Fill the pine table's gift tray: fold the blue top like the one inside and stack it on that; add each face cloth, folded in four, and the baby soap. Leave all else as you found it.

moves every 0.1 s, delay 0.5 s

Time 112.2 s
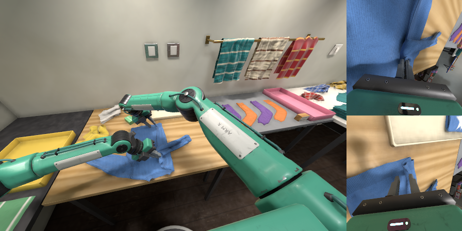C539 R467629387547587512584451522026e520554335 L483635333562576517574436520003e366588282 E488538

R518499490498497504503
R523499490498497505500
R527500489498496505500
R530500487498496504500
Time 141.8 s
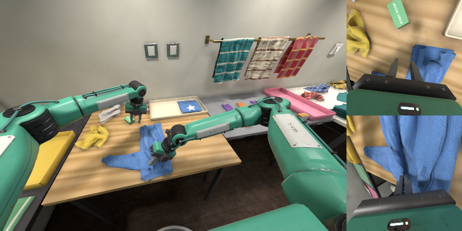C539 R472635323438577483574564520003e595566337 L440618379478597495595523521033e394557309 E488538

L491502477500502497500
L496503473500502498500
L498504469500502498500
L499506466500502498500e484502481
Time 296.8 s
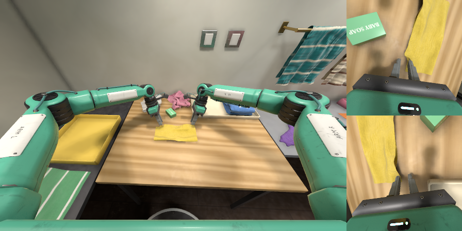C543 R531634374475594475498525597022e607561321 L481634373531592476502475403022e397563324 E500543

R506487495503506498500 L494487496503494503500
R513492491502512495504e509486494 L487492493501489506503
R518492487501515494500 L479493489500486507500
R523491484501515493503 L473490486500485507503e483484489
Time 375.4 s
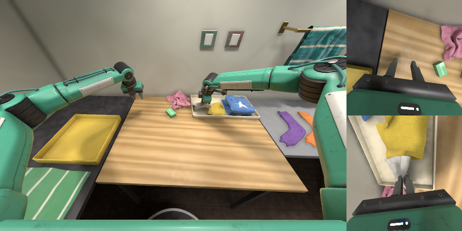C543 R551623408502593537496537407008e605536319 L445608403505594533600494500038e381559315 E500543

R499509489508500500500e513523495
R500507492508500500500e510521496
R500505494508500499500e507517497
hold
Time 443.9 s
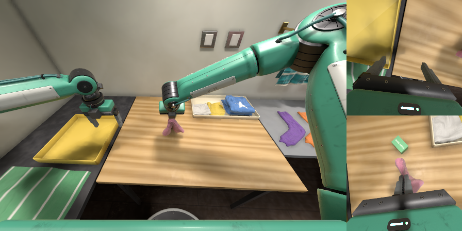C543 R499606361499590543600500501003e580513319 L426601339500600500600500501100e352541282 E500543

hold
hold
hold
hold
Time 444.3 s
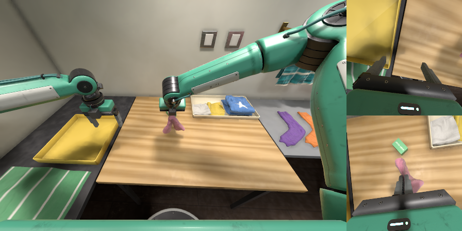C543 R499602361499590543600500501003e581511318 L426601339500600500600500501100e352541282 E500543

R502500499
hold
hold
hold
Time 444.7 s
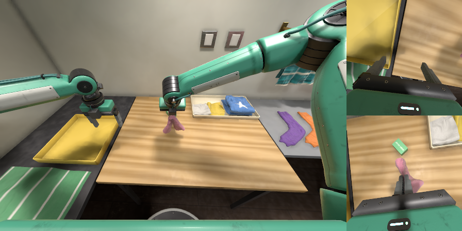C543 R499602361499590543600500501003e582511318 L426601339500600500600500501100e352541282 E500543

hold
hold
R508497504500501499500
R515495509
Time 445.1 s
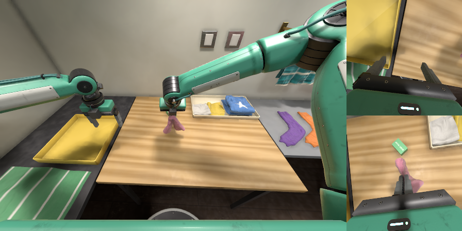C543 R499602361499590543600500501003e582511318 L426601339500600500600500501100e352541282 E500543

R522494513500502499500
R527494516
R531492519501501499500e520501494
R535492522501501499500e521500493
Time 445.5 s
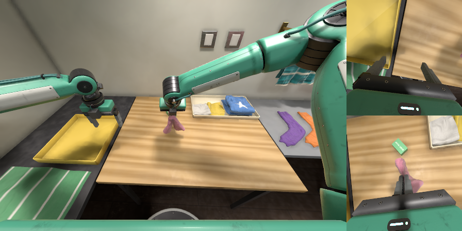C543 R500602361499590543600500501003e582511318 L426601339500600500600500501100e352541282 E500543

R537491524500502498500
R538491525
R538493526500502499500
R538494526
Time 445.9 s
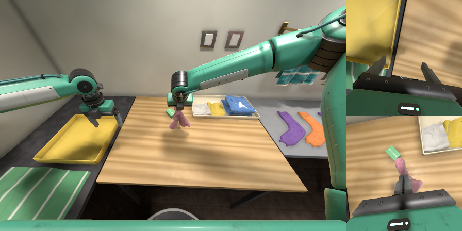C543 R509600368502590543600499499003e588511316 L426601339500600500600500501100e352541282 E500543

R536495525501501499500
R534497525501501498500
R532498526500501498500e506507500
R531499527500501498500
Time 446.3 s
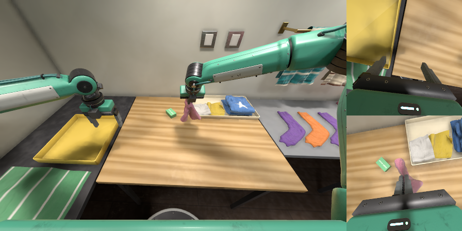C543 R525596379504590543600497497003e598512313 L426601339500600500600500501100e352541282 E500543

R532500529501500497500
R533501531501500497500
R533501532500500498500
R533501533500500498500
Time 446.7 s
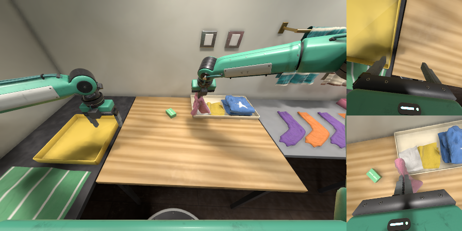C543 R541595391507590543600495496003e606516311 L426601339500600500600500501100e352541282 E500543

R533501533501500498500
R531501533501500497500
R529501531
R527502528500500497500
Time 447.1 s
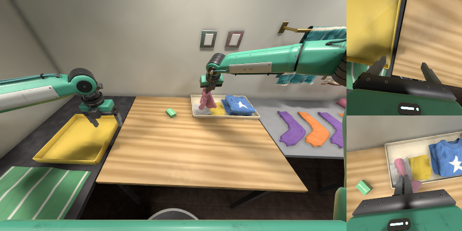C543 R555595404510590542599491495003e608519312 L426600339500600500600500501100e352541282 E500543

R525501525
R520500521501501498500
R516500516501501497500
R512499511501500497500
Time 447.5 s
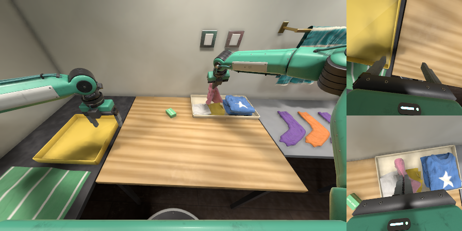C543 R569596419513590542599488496003e607526315 L426600338500600500600500501100e352541282 E500543

R506499505
R502499501
hold
hold
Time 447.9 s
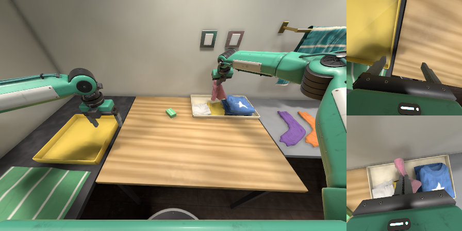C543 R578597430516589542599485495003e603532319 L426600338500600500600500501100e352541282 E500543

hold
hold
hold
hold
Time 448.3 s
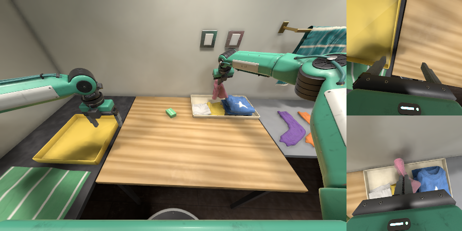C543 R581597432517589543598483495003e601534320 L426600338500600500600500501100e352541282 E500543

hold
hold
hold
hold
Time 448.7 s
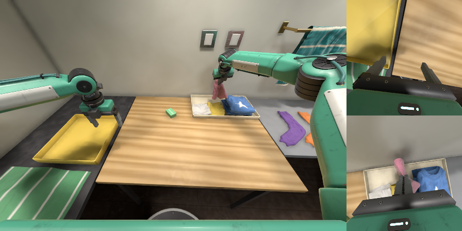C543 R581597432517589543598483495003e601534320 L426600338500600500600500501100e352541282 E500543

hold
hold
hold
R500503499500500499500
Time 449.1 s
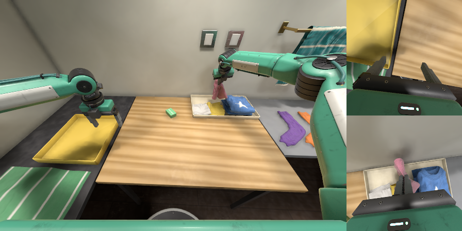C543 R581597432517589543598483495003e601534320 L426600338500600500600500501100e352541282 E500543

R499507498e494503504
R499512498500500499500e494504504
R499514498500500499500
R498516497500500499500
R497516497500500498500
R497513498
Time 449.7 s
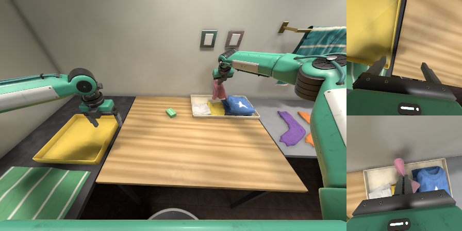C543 R581598432518589543598482495003e601534321 L426600338500600500600500501100e352541282 E500543

R496509498500500499500
R495506498500500499500
R493505499500500499500
R491503499500500499500
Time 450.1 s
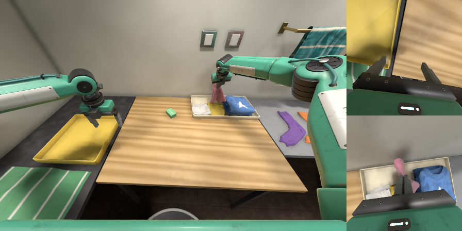C543 R580605432519589542598481496003e600536321 L426601338500600500600500501100e352541282 E500543

R489502499500500499500e491508505
R488501499500500499500e493512505
R487502500500500498500
R487502500
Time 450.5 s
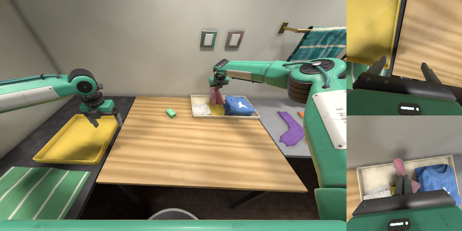C543 R578609431521588542598479496003e599538322 L426601338500600500600500501100e352541282 E500543

R487503499
R489503499500500498500
R489504499500500497500
R489506499500500496500
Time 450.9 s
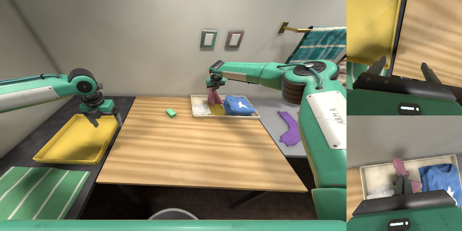C543 R573611432522588542597478496003e596540324 L426601338500600500600500501100e352541282 E500543

R490507499500500496500
R490507499500500496500
R490508499500500497500
R489509499501500497500
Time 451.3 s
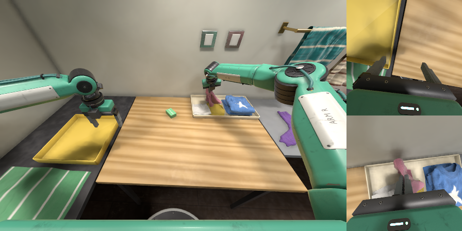C543 R568613432524588542597475496003e592541326 L426601338500600500600500501100e352541282 E500543

R489509500501500496500
R488509500500500494500
R488509499500500493500e480519506
R488511499500500492500
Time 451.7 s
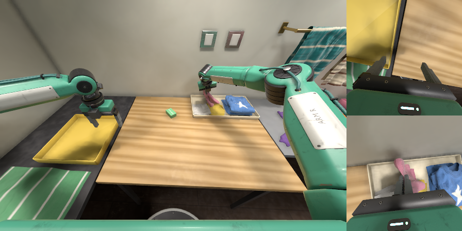C543 R563615432529586542595470496003e586543327 L426601338500600500600500501100e352541282 E500543

R489512499500500492500
R489511499500500493500
R490510499500500493500
R491510499500500493500
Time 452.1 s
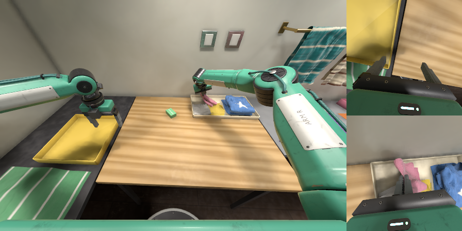C543 R558620432533584542594465496003e579546329 L426601338500600500600500501100e352541282 E500543

R492509499500500494500e481522501
R494509499500500495500
R495509499500500496500
R495506499500500496500
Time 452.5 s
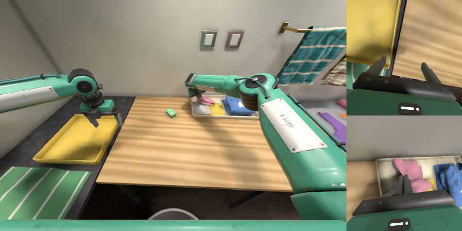C543 R552626433544580541588453496003e571552331 L426601338500600500600500501100e352541282 E500543

R496504498500500496500
R498501498500500497500
R500500498
hold
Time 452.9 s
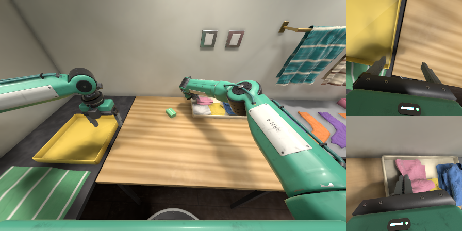C543 R548630433551576541584446497003e563559332 L426600338500600500600500501100e352541282 E500543

hold
hold
hold
R502498499500500500510
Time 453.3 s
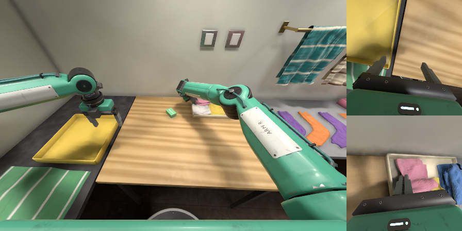C543 R546632433554573541581442497003e558562331 L426600338500600500600500501100e352541282 E500543

R503498499500500500512
R502497499
R502496498
R501496497
R500495497
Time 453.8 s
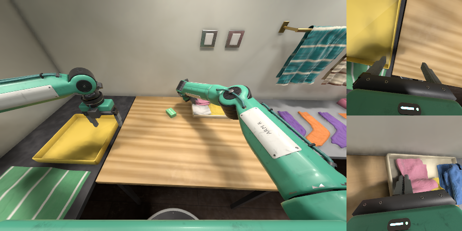C543 R546632433555573541581441497003e558562331 L426600338500600500600500501100e352541282 E500543

R498494496
R496493495
R495491494
R495490494
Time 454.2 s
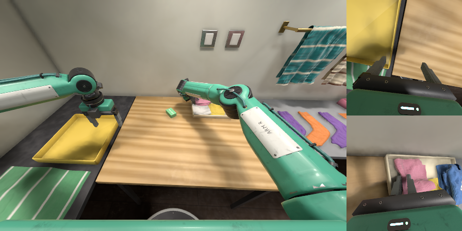C543 R547632433555573541581441497015e558562331 L426600338500600500600500501100e352541282 E500543

R495490493
R494491492500500501505
R492489491500498504500
R490488489500495507509
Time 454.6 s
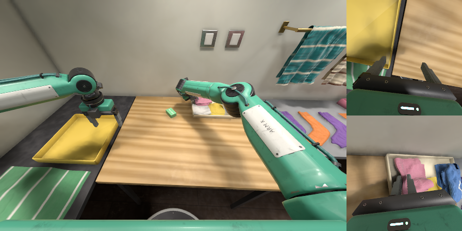C543 R545629432555573541581441497015e559559331 L426600338500600500600500501100e352541282 E500543

R488486486499494508500
R485485484499495508505
R482484482499495508500
R481484481499494508505
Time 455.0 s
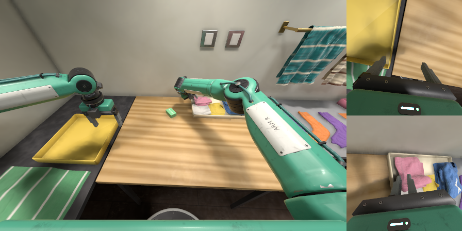C543 R542625429554574541581442497020e560555331 L426600338500600500600500501100e352541282 E500543

R482484481499494508500
R483485481499495509505
R484486482499494509500
R486487485499494508505
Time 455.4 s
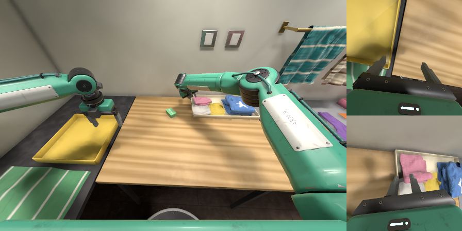C543 R536619423542579544587452504030e569547331 L426600338500600500600500501100e352541282 E500543

R489490488499494508500
R492493491499495508500
R497496495499497505500
R499498498
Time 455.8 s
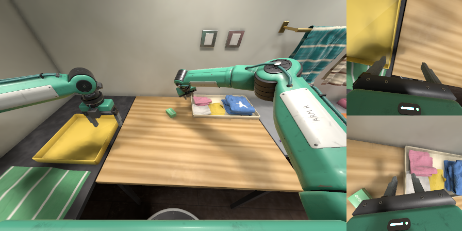C543 R527613416527584547592463513040e577540329 L426600338500600500600500501100e352541282 E500543

hold
hold
R497501496500497502503
R493504493499495504506
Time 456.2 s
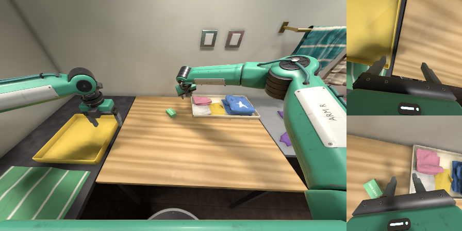C543 R523609411515587547594473520045e584537327 L426600338500600500600500501100e352541282 E500543

R489505491499494505500
R486506489499493505503
R483508487499493505500
R481509486498493505503
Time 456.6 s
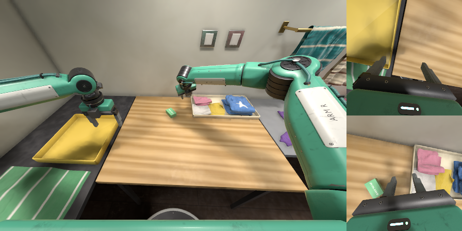C543 R522609411513587547594474521045e585537327 L426600338500600500600500501100e352541282 E500543

R480510485498493505500
R480510485499494505503
R480510486499494505500
R481510487499494505503e496509503
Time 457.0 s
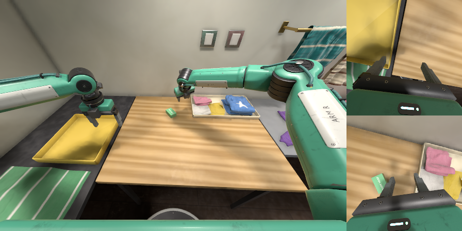C543 R516612407502589546593482531054e588539326 L426600338500600500600500501100e352541282 E500543

R483511488499493505500e498508502
R485511490499493505503
R489511492498493506500
R493510495499494505500
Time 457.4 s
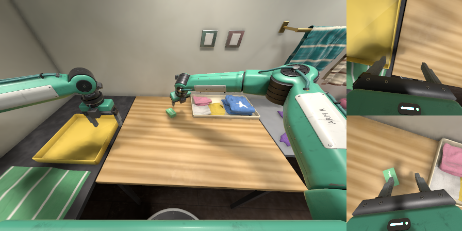C543 R507617401491589544591489541060e588542327 L426600338500600500600500501100e352541282 E500543

R496510498500497503500
R497510499500499501500
R498511500
R499512501
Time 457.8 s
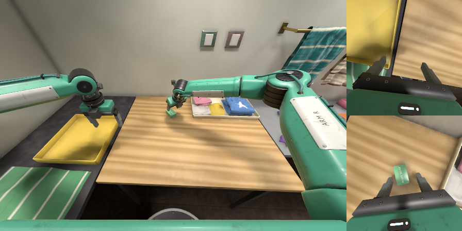C543 R500622397481589541587495549066e588547328 L426601338500600500600500501100e352541282 E500543

R500511502
R500511502
R499510502
R499509502
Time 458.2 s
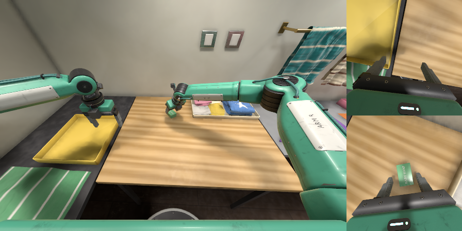C543 R497627396475589539584500554066e588551328 L426601338500600500600500501100e352541282 E500543

R500506501
R501504501
R501502500
hold
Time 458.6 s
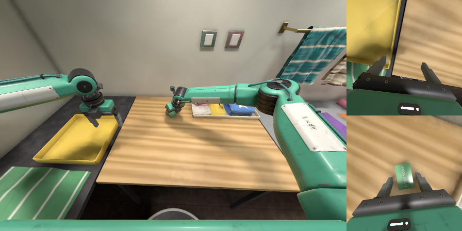C543 R497633398475589539584500554066e587554329 L426601338500600500600500501100e352541282 E500543

hold
hold
R501499499500500500497
hold
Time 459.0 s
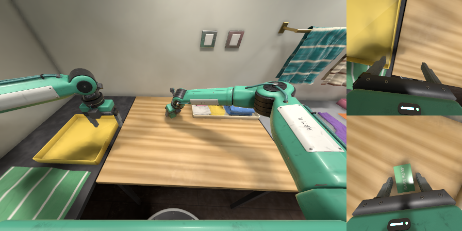C543 R496636399475589539584500554066e585557329 L426601338500600500600500501100e352541282 E500543

R501499499500500500497
hold
R501499499500500501497
hold
R501499499500500500497
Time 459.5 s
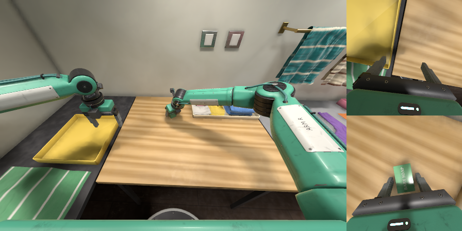C543 R496636399475589539584500554063e585557329 L426601338500600500600500501100e352541282 E500543

hold
R500498499500500500497
hold
R501499499500500500497
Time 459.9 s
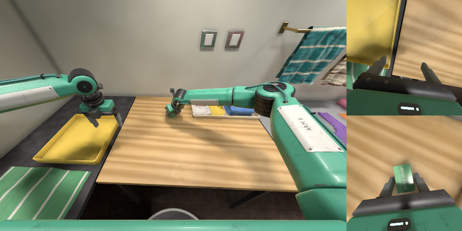C543 R497636399475589539584501554057e585557329 L426601338500600500600500501100e352541282 E500543

hold
R501499499500500500497
hold
R501499499500500500497
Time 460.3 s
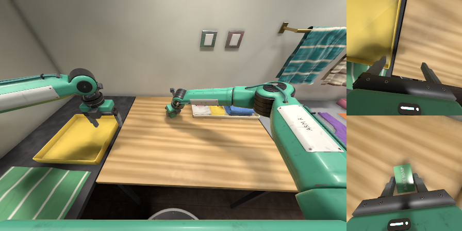C543 R496636399475589539584500554051e585557329 L426601338500600500600500501100e352541282 E500543

hold
hold
hold
hold
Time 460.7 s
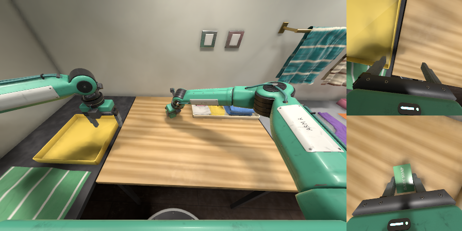C543 R496636399475589539584500554045e585557329 L426601338500600500600500501100e352541282 E500543

hold
R501492499
R502485499
R503478499
R503474499
R503471500
R503473499
R504476500e503488498
R506481500e503489498
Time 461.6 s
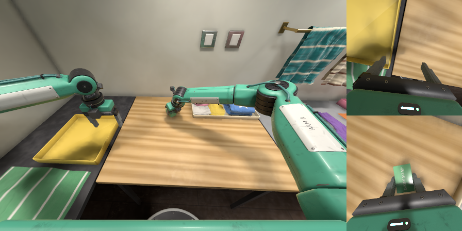C543 R497632398475589538584500554045e586556329 L426601338500600500600500501100e352541282 E500543

R510485502500503500500
R515489504500506500500
R522491507501508500500
R530492510501508500500
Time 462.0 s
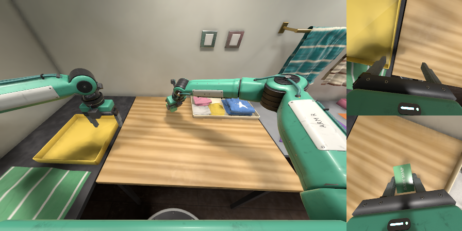C543 R498621399475589539584500554045e588550328 L426601338500600500600500501100e352541282 E500543

R538492513500508500500
R543493516500508500500
R546493518500508500500
R549494519500508500500
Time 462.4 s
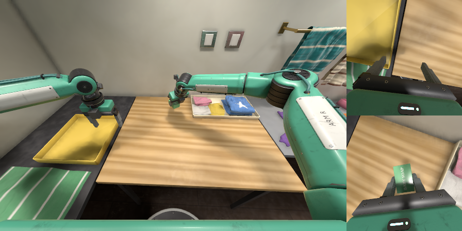C543 R503615400477589540587500549045e591546327 L426601338500600500600500501100e352541282 E500543

R549494519500508500500e517500492
R549495519500508500500e513500494
R548495519501508500500
R545496518501508500500
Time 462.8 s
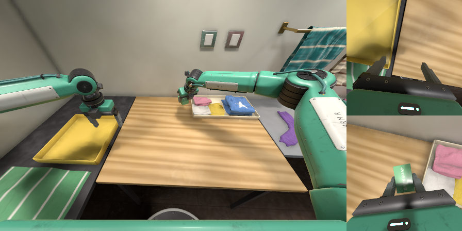C543 R520613407483589543593500538045e598545324 L426601338500600500600500501100e352541282 E500543

R540497516500508500500
R535498514500508500500
R531500512500506499500
R528502511500505499500
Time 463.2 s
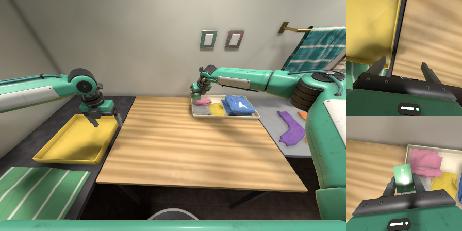C543 R541610416488589544597500526045e606544321 L426601338500600500600500501100e352541282 E500543

R526505511501504500500
R526507511501504500500
R526509511500504500500
R524510511500504500500
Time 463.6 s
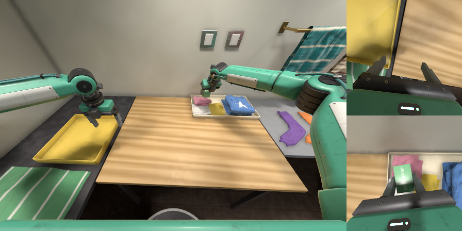C543 R558610423493589546599500515045e610546319 L426600338500600500600500501100e352541282 E500543

R522510510500505500500
R521510508501505500500
R518510507501504500500
R516508507500504500500
